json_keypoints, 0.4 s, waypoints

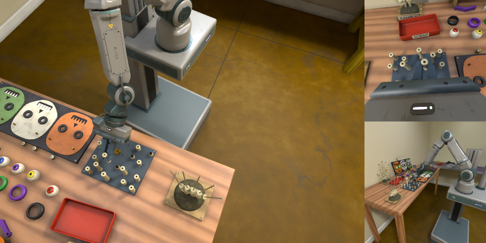R 135 -579 76, 8 -70 -71, -99 -12 0, 11. Base. Camera 474 -728 871, -20 43 -88, 88 48 3
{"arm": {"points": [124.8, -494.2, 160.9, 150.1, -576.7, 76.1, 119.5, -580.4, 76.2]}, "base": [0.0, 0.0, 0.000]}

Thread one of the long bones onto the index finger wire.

{"arm": {"points": [195.0, -477.2, 224.7, 211.2, -560.3, 139.1, 191.3, -562.6, 139.9]}}
